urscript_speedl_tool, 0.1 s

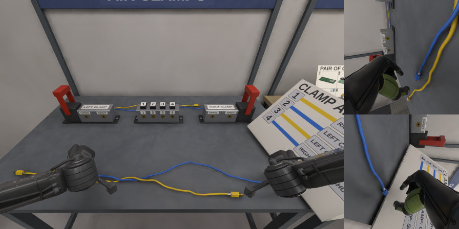R 404 470 284, 77 64 -4, 2 3 100, 20, tips 15 23 124, 15 71 125, 6 43 74, -10 40 66, -21 39 60. L -350 471 310, -77 64 4, -7 -3 -100, 19, tips 15 -23 125, 15 -71 125, 6 -44 75, -10 -40 66, -21 -39 60. Base. Head 0 37. Camera 532, 0 61 80, 100 0 0

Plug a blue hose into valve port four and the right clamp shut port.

speedl(in_tool([0.081, -0.005, 0.062, 0.08, 0.04, -0.04]), a=5) # right
rq_move(203) # right
set_thumb([0.000, 0.000, 0.000]) # right
set_index([0.000, 0.000, 0.000]) # right
set_middle([0.000, 0.000, 0.000]) # right
set_ring([0.000, 0.000, 0.000]) # right
set_little([0.000, 0.000, 0.000]) # right
speedl(in_tool([0.088, -0.007, 0.064, -0.03, 0.02, 0.04]), a=5) # left
rq_move(204) # left
set_thumb([0.000, 0.000, 0.000]) # left
set_index([0.000, 0.000, 0.000]) # left
set_middle([0.000, 0.000, 0.000]) # left
set_ring([0.000, 0.000, 0.000]) # left
set_little([0.000, 0.000, 0.000]) # left
set_base([0.000, 0.000, 0.00])
set_head([0.00, 0.00])
